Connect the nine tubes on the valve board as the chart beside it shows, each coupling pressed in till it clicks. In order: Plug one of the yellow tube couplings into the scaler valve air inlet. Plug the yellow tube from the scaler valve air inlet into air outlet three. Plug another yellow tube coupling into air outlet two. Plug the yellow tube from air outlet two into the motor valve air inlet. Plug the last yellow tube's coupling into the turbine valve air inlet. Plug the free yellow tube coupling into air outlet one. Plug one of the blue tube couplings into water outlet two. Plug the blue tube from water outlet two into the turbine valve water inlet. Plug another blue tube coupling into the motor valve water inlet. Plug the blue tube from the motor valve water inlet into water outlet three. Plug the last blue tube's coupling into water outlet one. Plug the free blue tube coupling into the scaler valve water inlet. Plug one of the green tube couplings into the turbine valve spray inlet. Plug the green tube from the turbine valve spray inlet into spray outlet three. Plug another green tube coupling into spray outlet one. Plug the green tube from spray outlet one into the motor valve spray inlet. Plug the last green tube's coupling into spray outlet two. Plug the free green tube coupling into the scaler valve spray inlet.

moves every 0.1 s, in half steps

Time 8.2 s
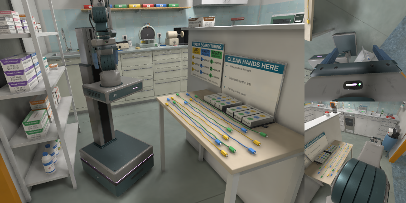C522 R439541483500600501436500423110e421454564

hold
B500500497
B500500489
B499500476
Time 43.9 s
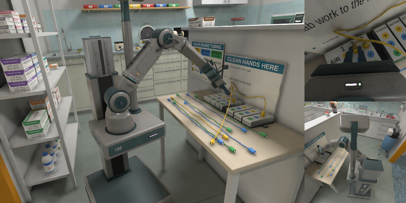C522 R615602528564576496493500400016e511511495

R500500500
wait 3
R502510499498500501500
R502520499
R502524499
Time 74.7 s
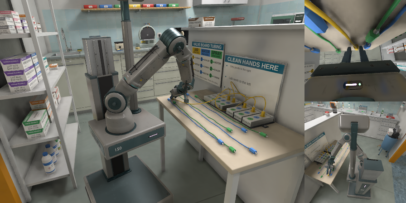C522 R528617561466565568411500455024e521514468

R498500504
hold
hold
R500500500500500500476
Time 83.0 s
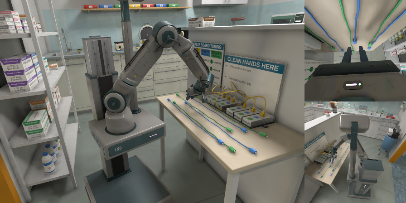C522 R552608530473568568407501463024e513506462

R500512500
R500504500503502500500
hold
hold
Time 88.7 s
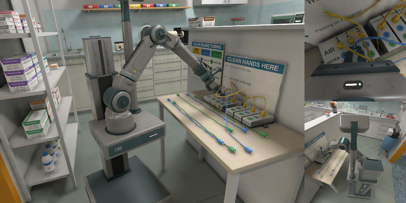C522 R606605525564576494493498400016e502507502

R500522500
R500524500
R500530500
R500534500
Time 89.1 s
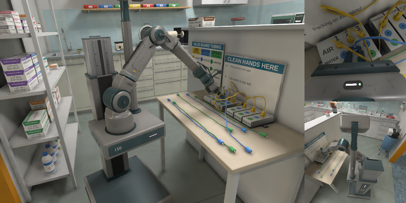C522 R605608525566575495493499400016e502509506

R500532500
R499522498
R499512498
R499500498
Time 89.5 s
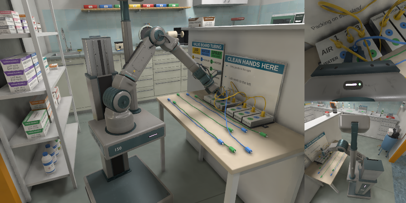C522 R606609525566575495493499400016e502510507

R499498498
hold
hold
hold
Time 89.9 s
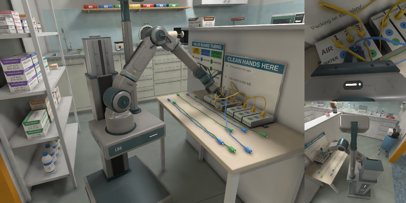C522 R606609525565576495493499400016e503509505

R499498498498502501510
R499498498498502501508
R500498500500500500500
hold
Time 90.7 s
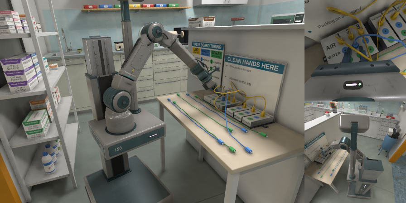C522 R599601525564577496495499400024e499504501

R430432507500488510500
R423436507499480516500
R426452495498474524500
R435470476493468530500
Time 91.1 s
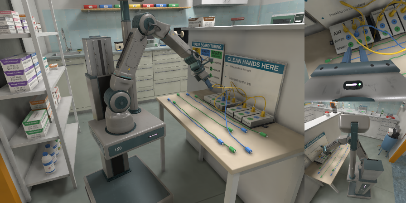C522 R585590526555583503507499400024e489494486

R447486452489462533500
R460496430485458534500
R472502411483458535500
R481506400481458534500
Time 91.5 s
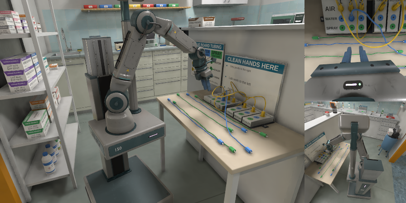C522 R576589510530595506540493409024e489491472

R481506394481456534500
R482506392481456534500
R483506390479458533500
R483506390477460532500
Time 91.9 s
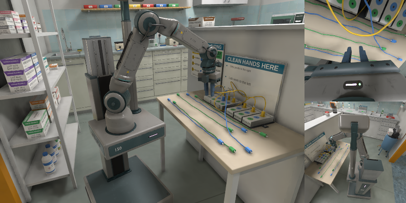C522 R573589490509600499565493424024e493493464

R488508390475460531500
R495510389473458527500
R505518389471458524500
R515524389468460517500
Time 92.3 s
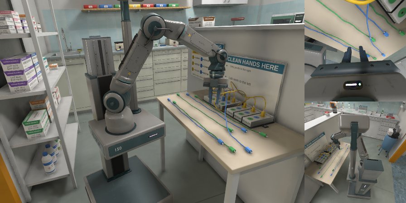C522 R572592464491597477588497452024e499497459

R527530388464460512500
R531532390463458510500
R533534391462458509500
R536534391462458506500
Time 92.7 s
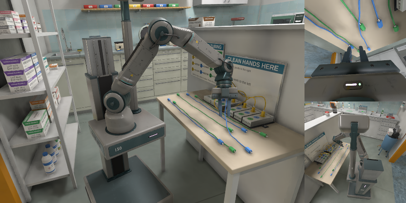C522 R579599441495587451598495481024e507502457

R536532394462458506500
R535534399462458506500
R531534415465460503500
R527532435470466503500
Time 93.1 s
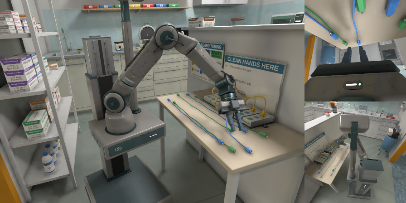C522 R585606421509572431599499511024e513506456

R519526458476474501500
R512522479484482499500
R505514494493488498500
hold
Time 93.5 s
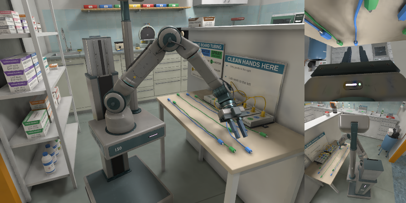C522 R588610417517565426597500523024e516509457

hold
hold
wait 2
R503508488
R508516474497502500500
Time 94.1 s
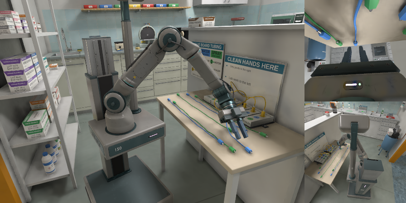C522 R588611415518565426597500523024e516509456

R509524466
R509526466
R506524468
R507520475
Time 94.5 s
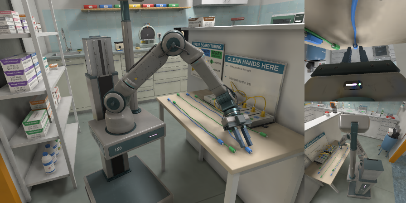C522 R590616408517564425597500522024e520514454

R504512485
R501506492
R499504496
hold
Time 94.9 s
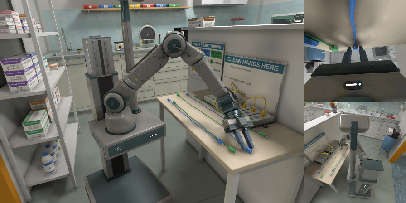C522 R590617406517564425597500522024e521515453

R500500500
R500498500500500500476
hold
R500500500
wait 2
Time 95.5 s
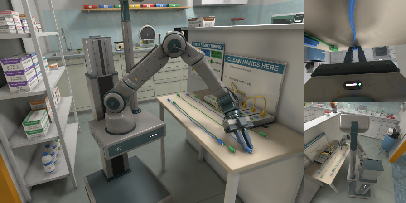C522 R591617406517564425597500522016e521515453

hold
R498484504508504501500
R497468510516510501500
R498458521526516501500
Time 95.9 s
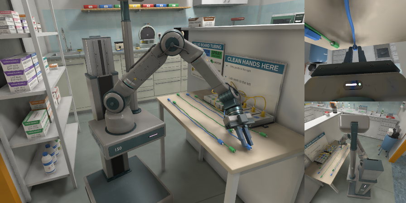C522 R590613408513569429598499518016e519513452

R499458536533522501500
R499464556540526497500
R502470573545528497500
R505476584548530497500
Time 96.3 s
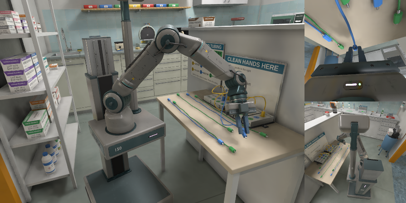C522 R590607419504585447600496501016e514509447

R504476586549532496500
R506476588551532495500
R508478591550530493500
R512482593548530491500
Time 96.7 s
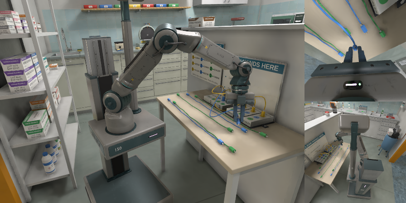C522 R592601440499599484596496474016e512508443

R517484597548530487500
R525488598547532483500
R529492600545532479500
R532496601544532475500
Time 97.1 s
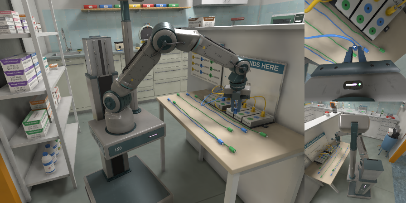C522 R597599461512598516587497452016e510507441

R533496602543532473500
R537498597541530475500
R540500590538528477500
R544506579530524480500
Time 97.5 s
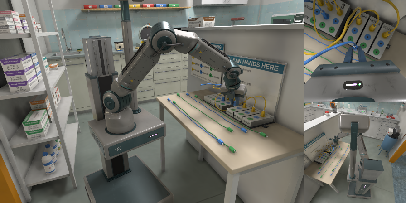C522 R605598481534587537575499434016e509507439

R548510569524520482500
R547516557518514484500
R544516542513512488500
R533514528508508491500
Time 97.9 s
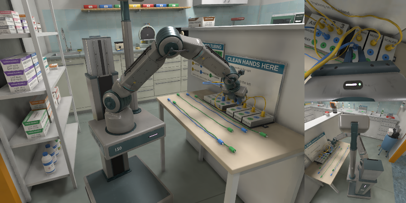C522 R615601492546578543568500426016e514512439

R520510517504504495500
R509504508
hold
hold
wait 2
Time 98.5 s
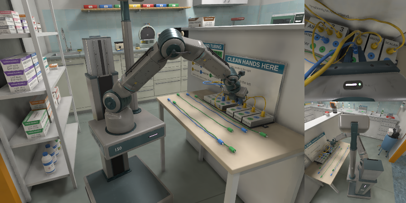C522 R616602493548577543567500426016e516514440

R499510498501500502500
R500522497502500506500
R500524497
R500520500
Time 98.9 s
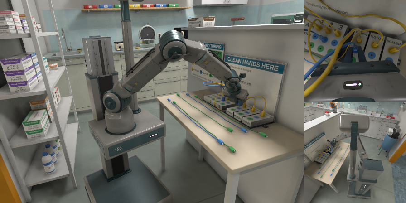C522 R617605493546578544567502426016e518516440

R499522498
R500524500
R500530500
R500534500
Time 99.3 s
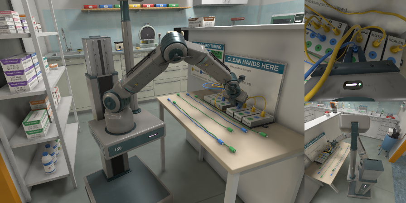C522 R616608493547577544567502426016e519517439

R500532500
R500520500
R500510500
R500498500
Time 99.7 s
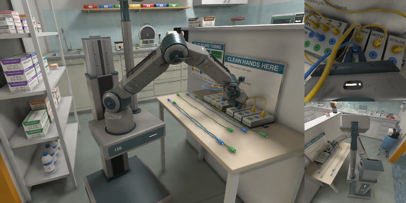C522 R617609493547576544567502426016e520518438

R500496500
hold
hold
hold
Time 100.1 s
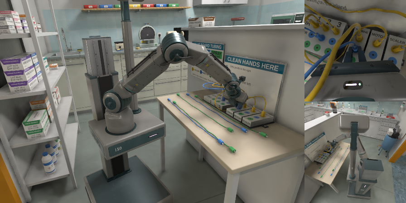C522 R617609493546578543567502426016e520518439

R499496498500500500510
R499496498500500500508
hold
R498502501
